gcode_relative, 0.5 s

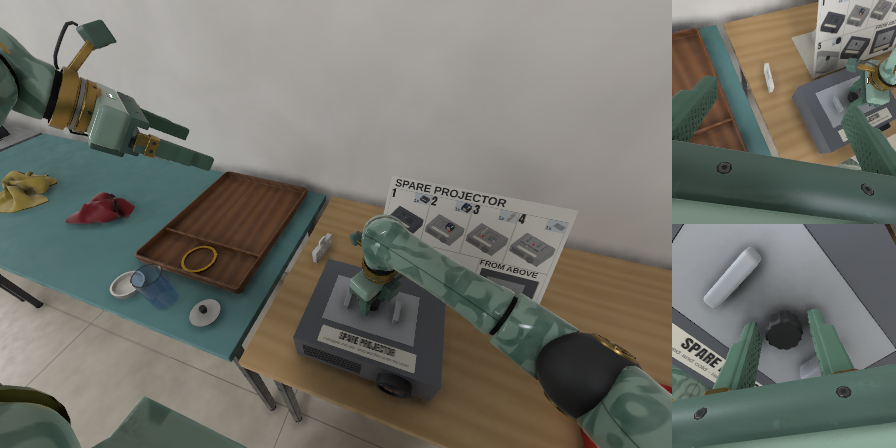R 447 56 120, 0 0 -100, 88 -48 0, 42. L 418 376 458, 63 -41 -65, -54 -84 1, 110. Base. Camera 126 28 670, 67 24 -70, 34 -94 0

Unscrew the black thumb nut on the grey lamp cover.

T1 G91 G1 X0.0 Y0.2 Z-0.6 A0.0 B0.1 C-59.1 S42.0
